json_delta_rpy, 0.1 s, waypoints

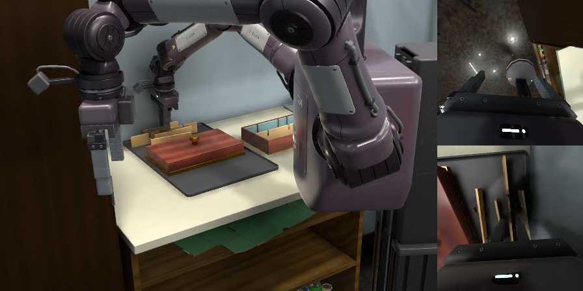R 469 -696 59, 7 -12 -99, 48 -87 14, 23. L 464 227 330, 0 0 -100, 0 -100 0, 110. Base. Camera 299 992 682, 0 -92 -39, -100 2 -4

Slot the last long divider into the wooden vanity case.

{"right": {"position": {"x": 0.2, "y": -0.4, "z": -3.9}, "rotation": {"roll": 0.3, "pitch": -0.1, "yaw": -1.2}}, "left": {"position": {"x": 0.1, "y": 0.0, "z": -0.1}, "rotation": {"roll": -0.1, "pitch": -0.1, "yaw": 0.0}}, "base": {"forward": 0.3, "left": 0.0, "turn_left": 0.0}}
